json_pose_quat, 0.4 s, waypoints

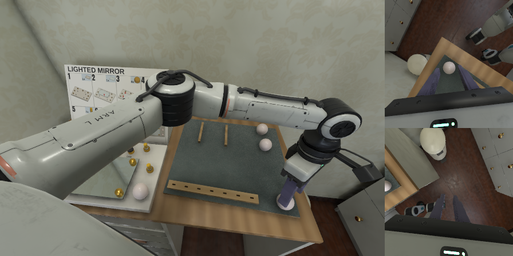R 355 -384 923, 0 0 -100, -35 -94 0, 27. L 440 -131 895, -8 -12 -99, -86 51 0, 58. Base. Head 26 44. Camera 144 36 1344, 65 31 -70, 44 -90 0
{"right": {"position": [0.355, -0.384, 0.923], "rotation": [0.001, 0.984, -0.178, -0.001], "gripper": 0.027}, "left": {"position": [0.440, -0.131, 0.895], "rotation": [0.063, 0.493, -0.867, 0.035], "gripper": 0.058}, "base": [0.000, 0.000, 0.000], "head": [0.451, 0.769]}

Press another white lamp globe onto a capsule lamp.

{"right": {"position": [0.356, -0.384, 0.923]}, "left": {"position": [0.440, -0.130, 0.883], "rotation": [0.063, 0.493, -0.867, 0.036]}, "head": [0.449, 0.769]}
